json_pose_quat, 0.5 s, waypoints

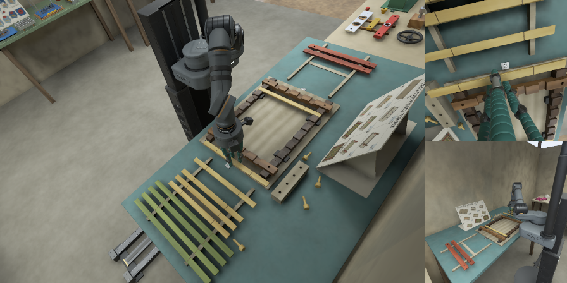R 479 -253 56, 1 0 -100, -86 -51 -1, 30. Base. Camera 898 -584 869, -53 33 -78, 70 69 -18
{"arm": {"position": [0.479, -0.253, 0.056], "rotation": [0.003, -0.870, 0.494, -0.005], "gripper": 0.030}, "base": [0.000, 0.000, 0.000]}

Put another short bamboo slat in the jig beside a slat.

{"arm": {"position": [0.459, -0.050, 0.062], "rotation": [0.002, -0.868, 0.497, 0.003], "gripper": 0.020}}
